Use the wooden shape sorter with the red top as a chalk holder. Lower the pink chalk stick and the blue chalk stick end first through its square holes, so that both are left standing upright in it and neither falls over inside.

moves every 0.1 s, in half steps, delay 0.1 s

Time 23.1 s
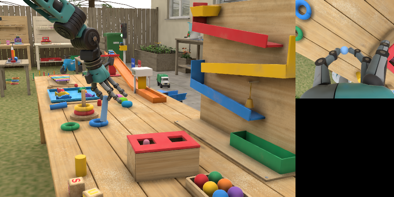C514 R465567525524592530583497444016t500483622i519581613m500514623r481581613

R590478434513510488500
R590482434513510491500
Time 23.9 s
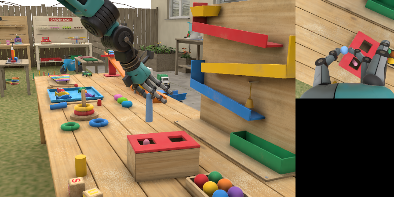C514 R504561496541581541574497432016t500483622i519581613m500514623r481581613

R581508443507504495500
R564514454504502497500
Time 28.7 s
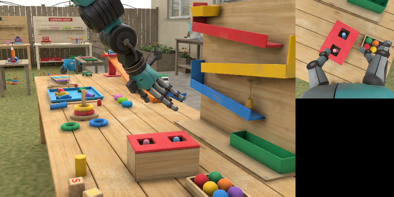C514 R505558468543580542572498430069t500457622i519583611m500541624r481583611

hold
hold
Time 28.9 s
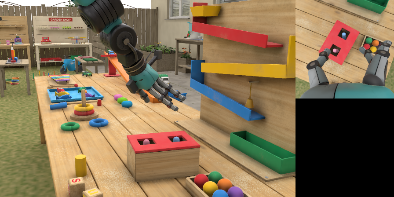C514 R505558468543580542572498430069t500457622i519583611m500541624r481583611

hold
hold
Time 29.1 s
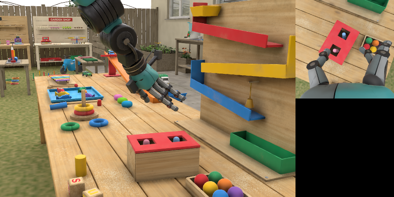C514 R505558468543580542572498430069t500457622i519583611m500541624r481583611

hold
hold
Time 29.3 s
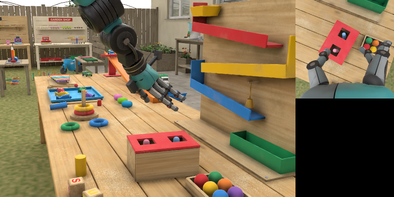C514 R505558468543580542572498430069t500457622i519583611m500541624r481583611

done
